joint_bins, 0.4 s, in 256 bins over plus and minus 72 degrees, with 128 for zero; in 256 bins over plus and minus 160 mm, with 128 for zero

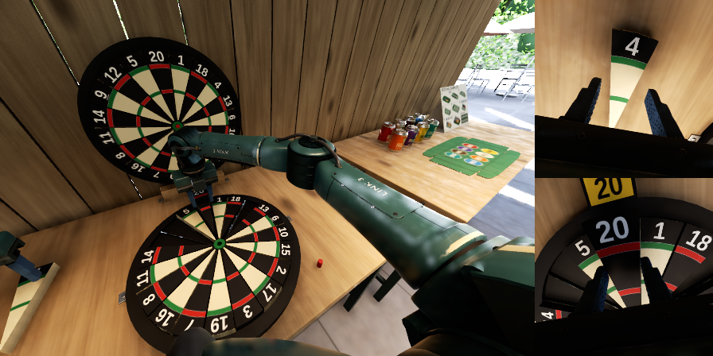R joints 89 -1 -91 51 -94 85 42, 577 21 885, 8 1 -100, 18 -98 0, 42. L joints 102 68 -111 89 -85 79 31, 469 426 865, 0 0 -100, 18 -98 0, 57. Torso joints 330. Base. Camera 112 -30 1274, 76 -28 -58, -34 -94 0

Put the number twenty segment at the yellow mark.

124 131 126 134 125 123 131 83 123 127 127 127 127 123 128 132 128 128 128 128
